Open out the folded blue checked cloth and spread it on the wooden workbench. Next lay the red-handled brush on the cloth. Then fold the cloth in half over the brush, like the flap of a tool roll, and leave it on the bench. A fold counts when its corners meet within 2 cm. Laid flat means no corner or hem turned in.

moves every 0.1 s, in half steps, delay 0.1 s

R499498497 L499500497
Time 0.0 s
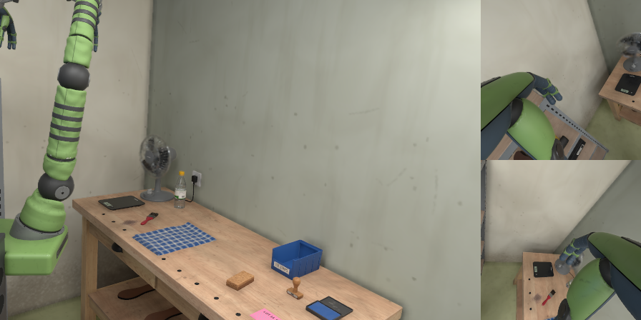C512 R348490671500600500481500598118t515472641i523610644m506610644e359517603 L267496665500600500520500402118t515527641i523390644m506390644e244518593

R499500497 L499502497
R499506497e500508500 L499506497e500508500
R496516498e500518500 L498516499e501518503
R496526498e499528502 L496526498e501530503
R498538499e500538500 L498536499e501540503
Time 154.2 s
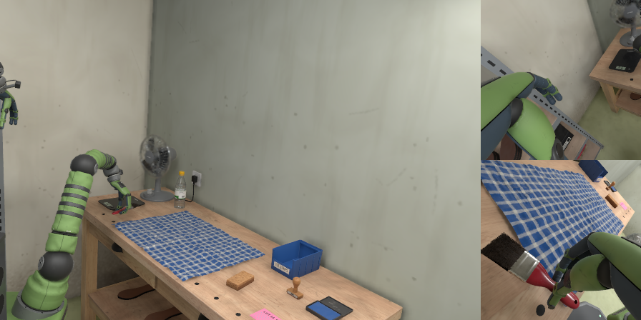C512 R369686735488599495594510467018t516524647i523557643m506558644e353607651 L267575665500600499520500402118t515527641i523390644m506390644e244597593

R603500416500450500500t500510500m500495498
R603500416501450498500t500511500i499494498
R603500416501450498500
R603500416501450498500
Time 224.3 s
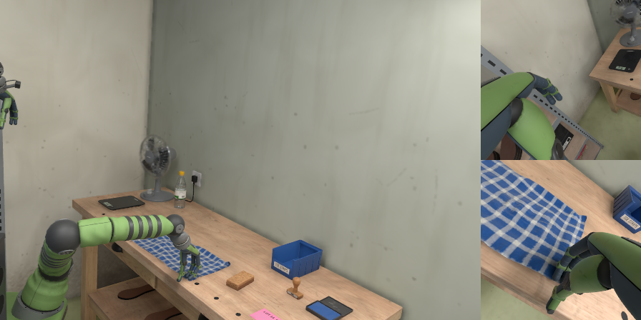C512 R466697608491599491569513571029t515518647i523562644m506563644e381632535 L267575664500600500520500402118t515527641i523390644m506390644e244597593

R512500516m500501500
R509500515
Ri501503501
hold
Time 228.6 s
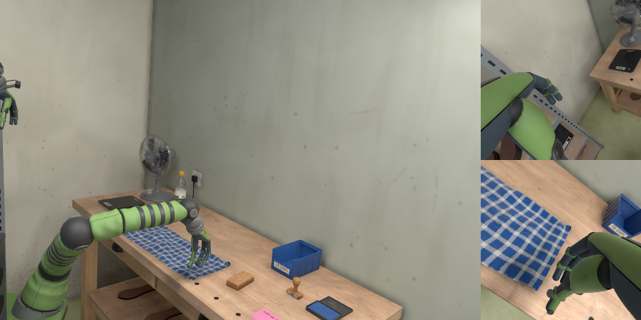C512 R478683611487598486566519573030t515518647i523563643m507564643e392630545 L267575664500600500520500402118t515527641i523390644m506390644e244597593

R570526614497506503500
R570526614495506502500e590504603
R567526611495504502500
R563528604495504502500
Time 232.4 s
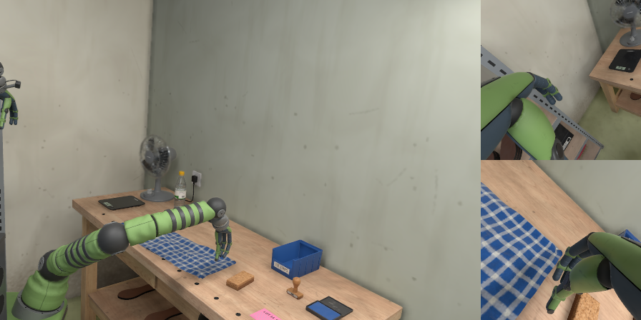C512 R498680626497600494546507589030t515518647i523564644m506564644e412640556 L267575665500600500520500402118t515527641i523390644m506390644e244597593

R509506530496506505500e521500531
R521516562490514509500e538494567
R532526600484522512500e556492610
R540530616479528513500e562496637
R539530620477528512500
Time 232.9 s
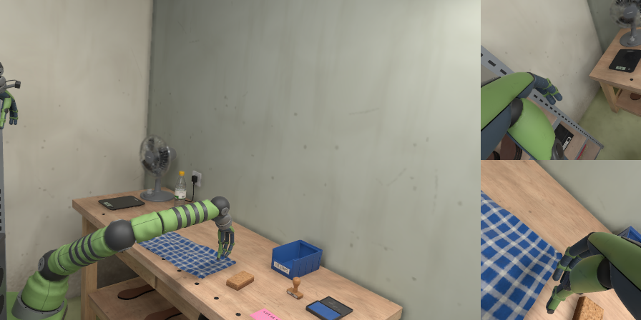C512 R502684635491599489552514584030t515518647i523564644m506564644e420639570 L267575664500600500520500402118t515527641i523390644m506390644e244597593

R535528609480526511500
R524530579486518507500
R515534546492510503500
R505528518
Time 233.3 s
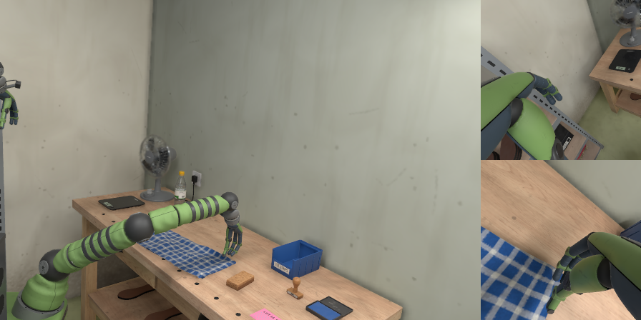C512 R507689651482596480561527574030t515518647i523564644m506564644e427642588 L267575665500600500520500402118t515527641i523390644m506390644e244597593

R502516505498502499500
hold
hold
R498498499
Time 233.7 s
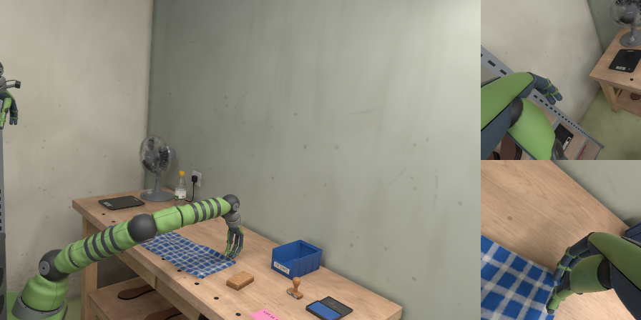C512 R507692653482596479562528573030t515518647i523564644m506564644e428642589 L267575665500600500520500402118t515527641i523390644m506390644e244597593

hold
hold
hold
R499496497
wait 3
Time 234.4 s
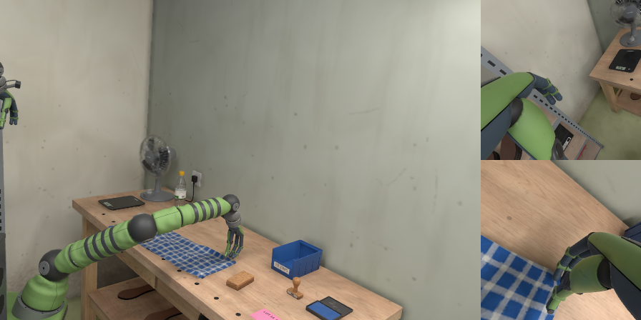C512 R508692653482596479562528573030t515518647i523564644m506564644e428642589 L267575665500600500520500402118t515527641i523390644m506390644e244597593

R496500498504500495500t500497500i500502500m500502500
R495502498508500492500t500491500i500508500m500508500
R495502498511500490500t500486499i500513500m500513500
R495502498513500490500t500483498i500516500m500516500
R495502498514500489500t500486498i500514500m500513500
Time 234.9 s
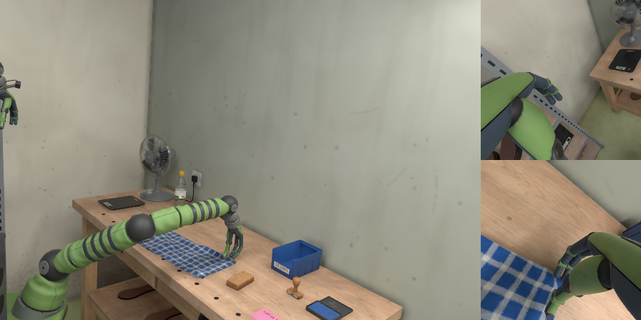C512 R507692653486598483563522574051t515508646i523574644m506574644e426641584 L267575665500600500520500402118t515527641i523390644m506390644e244597593

R495504498514500489500
R495504498514500489500
R495504498513500490500
R495502498513500490500
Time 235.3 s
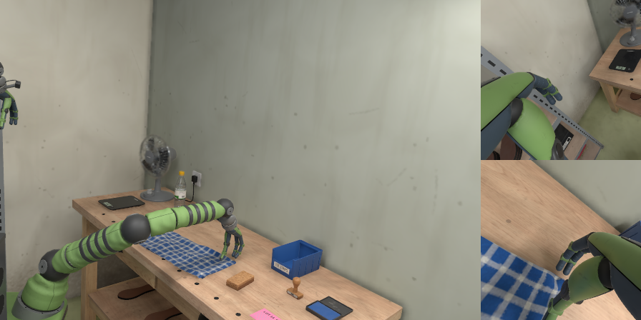C512 R507693653492599490564512575073t515496644i523585644m506584644e423640577 L267575665500600500520500402118t515527641i523390644m506390644e244597593

R495504498513500490500
R495504498
R496508498
R497510501
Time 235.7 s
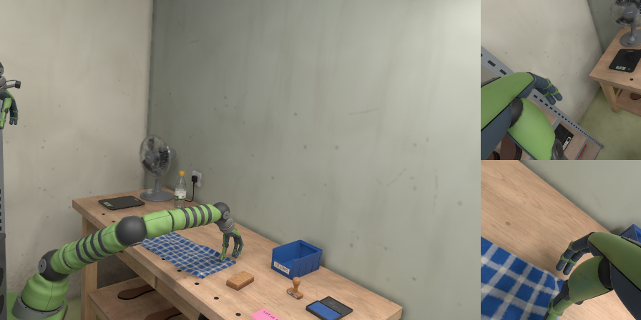C512 R507694653497600497565505576073t515496644i523585644m506584644e421639573 L267575665500600500520500402118t515527641i523390644m506390644e244597593

R498512499501500498500
R498512499
R498512499
hold
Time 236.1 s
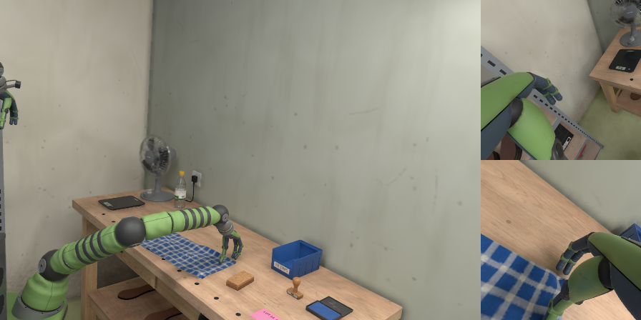C512 R507697653498600497565504576073t515496644i523585644m506584644e421640572 L267575665500600500520500402118t515527641i523390644m506390644e244597593

hold
hold
hold
R500498500t500505501i500494500m500495500
R501498503503500499500t500511502i500489500
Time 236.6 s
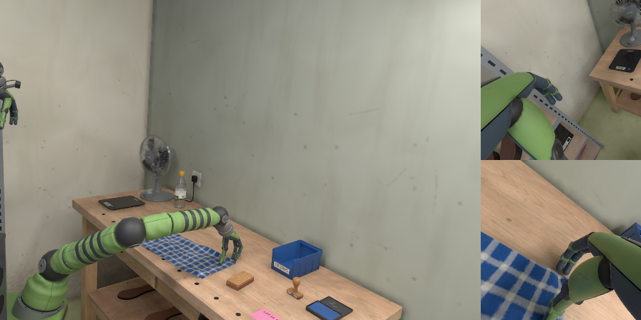C512 R507698653498600497565504576071t515497645i523584644m506583644e421640572 L267575665500600500520500402118t515527641i523390644m506390644e244597593

R502498505t500510501i500495500m500495500
R504498506t500504500i500495500m500495500
R504498506t500499500i500499500m500499500
R504498506t500504501i500494499m500498500
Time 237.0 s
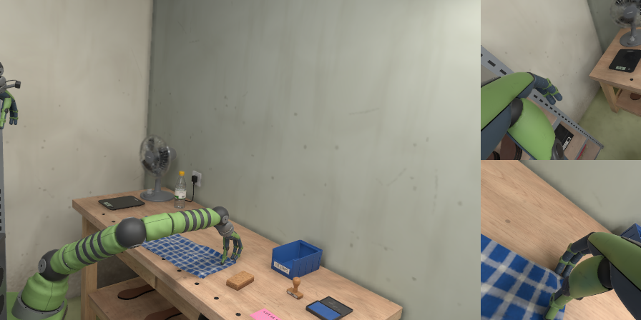C512 R508698654498600498565503576056t515505646i523576644m506577644e422641572 L267575665500600500520500402118t515527641i523390644m506390644e244597593

R504498506t500510501i499492498m500497499
R504498506t500513502i499491498m500496499
Rt500511501i500493499m500496499
Rt500506501m500496500
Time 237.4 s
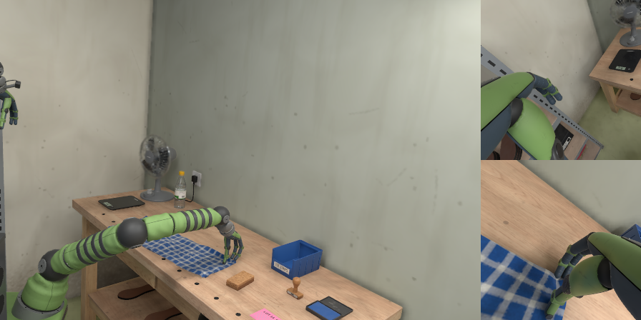C512 R508697655498600498565503576041t515514647i522567642m506574643e423641573 L267575665500600500520500402118t515527641i523390644m506390644e244597593

Rt500503500
Rt500501500i500499501m500498501
Rt501500500i500500501
Rm500499500
R498500499m500499500
hold
R499482502500494500500t500499500m500499500
R503452503498488499500i500501500
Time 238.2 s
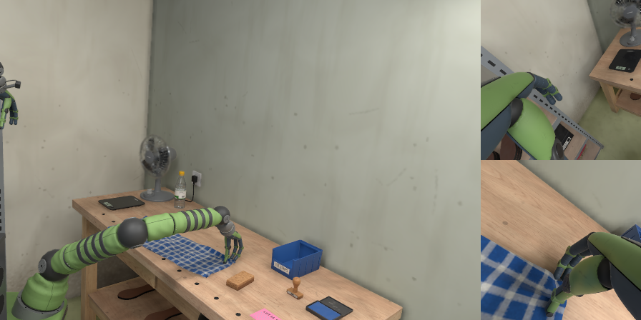C512 R509697655498600498565503576038t515514647i523566643m506570644e423641574 L267575665500600500520500402118t515527641i523390644m506390644e244597593

R501432483498480499500i500502500m500499500
R493428451497472501500i500503500m500499500
R484442412497468501500
R478460387497468503500
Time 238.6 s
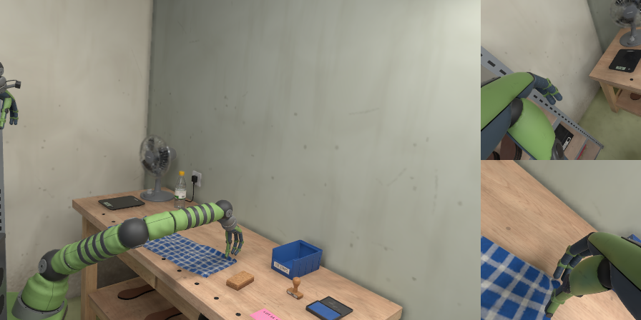C512 R509688651498600497556504583040t515514647i523568643m506569644e423642572 L267575665500600500520500402118t515527641i523390644m506390644e244597593

R472472376497468503500
R471478373497470503500
R471480378497472503500
R474484390497474501500
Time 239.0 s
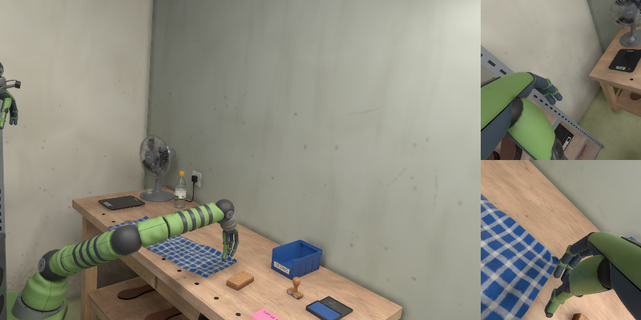C512 R504683631498600495540506592040t515514647i523569643m506569644e419645560 L267575664500600500520500402118t515527641i523390644m506390644e244597593

R479488419499480502500
R488492453499488502500
hold
hold
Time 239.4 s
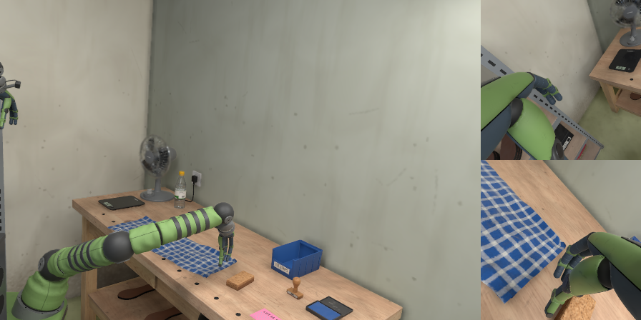C512 R502682618498600494530506595040t515514647i523569643m506569644e417646555 L267575664500600500520500402118t515527641i523390644m506390644e244597593

hold
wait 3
R497498503
hold
hold
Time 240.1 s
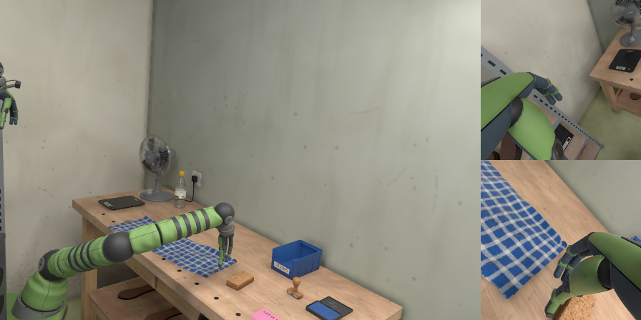C512 R501682618498600494530507595040t515514647i523569643m506569644e417646555 L267575664500600500520500402118t515527641i523390644m506390644e244597593

hold
R496498505t500499499
R478498525498502499500t500504499i500496500m500495500
R455498552497506501500t500504500e486480498
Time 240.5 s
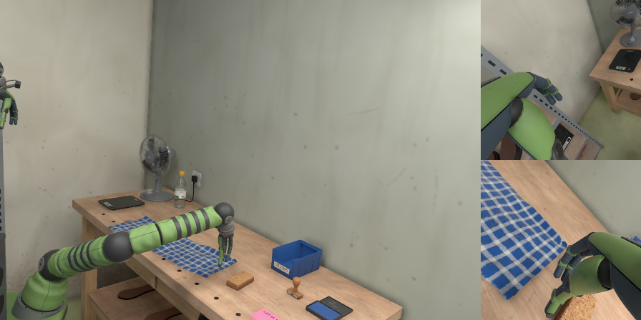C512 R501682619498600494530507595038t515515646i523568643m506568644e416646555 L267575664500600500520500402118t515527641i523390644m506390644e244597593

R432498579497508501500t500504500i500496500
R418500597497510503500t500503500i500499500m500499500
R410500605495510502500t500507500i500497499m500499499
R408500610495512502500t500499500i500499500m500499500
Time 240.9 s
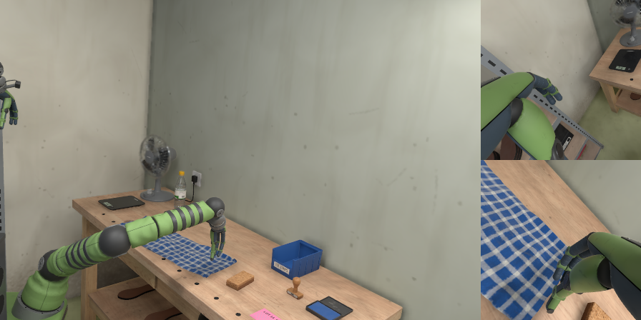C512 R489682633496600491534509593028t515521647i523564643m506564643e412639556 L267575664500600500520500402118t515527641i523390644m506390644e244597593

R408500610497512503500
R408500610497512503500m500500501e478446540
R408500610497510503500
R408500608497510503500
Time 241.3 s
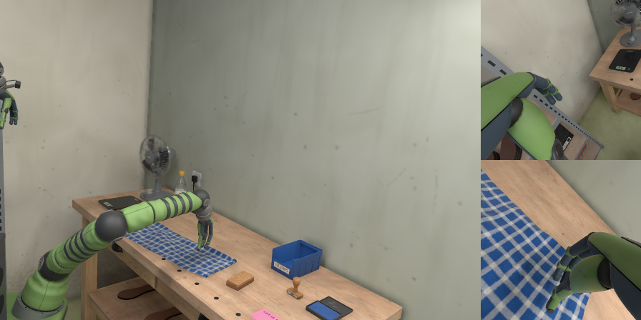C512 R474682651494599489540513591030t515518647i523563643m506563644e407629562 L267575665500600500520500402118t515527641i523390644m506390644e244597593

R408500608497510503500
R407500607497510503500
R407500607495510502500e475448576
R407500607495512502500e473452580
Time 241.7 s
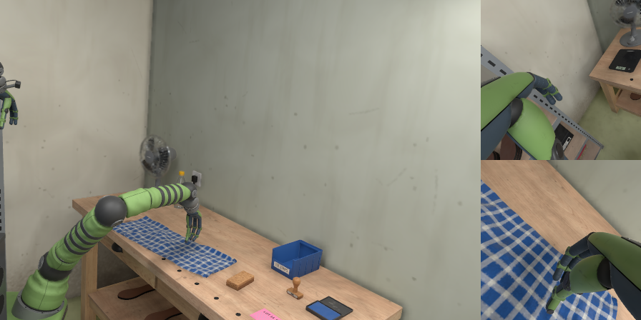C512 R459682669492599486545516588030t515518647i523563643m506563644e403620573 L267575665500600500520500402118t515527641i523390644m506390644e244597593

R408500610497512503500
R408500610497512503500
R408498610497510503500
R408498608497510503500
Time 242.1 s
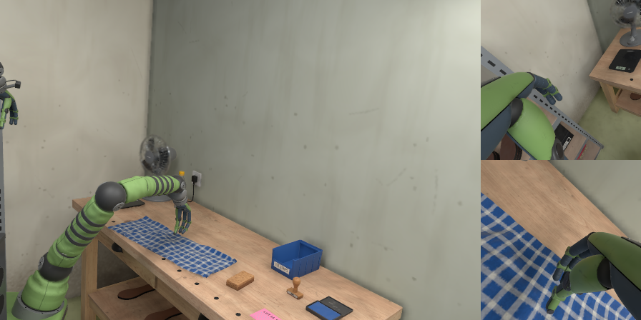C512 R444682687489598484551519584030t515518647i523563643m506563644e398612588 L267575665500600500520500402118t515527641i523390644m506390644e244597593

R408500608497510503500
R408500608497512503500
R407502607495512502500
R409504606495512502500
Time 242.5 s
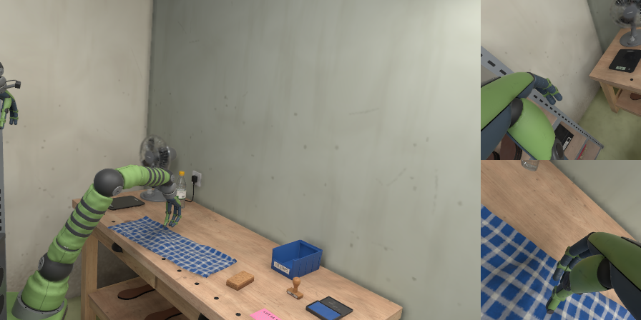C512 R429683705487598482556522580030t515518647i523563643m506563644e389606606 L267575665500600500520500402118t515527641i523390644m506390644e244597593

R409508606497510503500
R412510610497510503500
R413514608497510503500e408494628
R416516607497510503500
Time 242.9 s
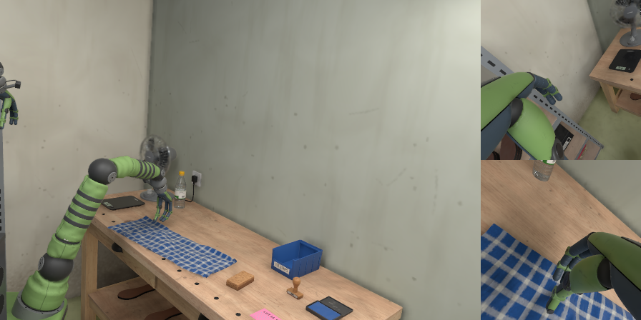C512 R415685723484597480560525576030t515518647i523563643m506563644e376603627 L267575665500600500520500402118t515527641i523390644m506390644e244597593

R425518596497510503500
R437516579497508501500
R458510549
hold
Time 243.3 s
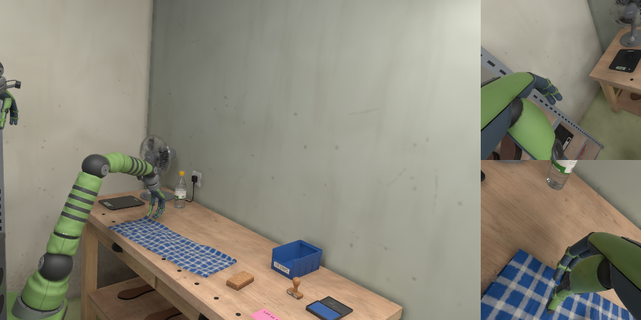C512 R404688737482596479563528573030t515518647i523563643m506563644e365605642 L267575665500600500520500402118t515527641i523390644m506390644e244597593

R493498506
hold
hold
hold
hold
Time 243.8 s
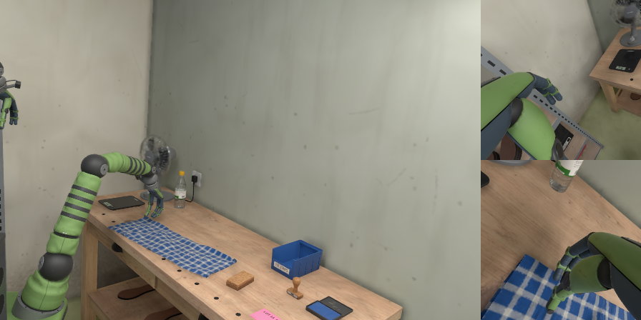C512 R403688738482596479563527572030t515518647i523563643m506563644e364606643 L267575665500600500520500402118t515527641i523390644m506390644e244597593

hold
R500496496
hold
hold
R498496495
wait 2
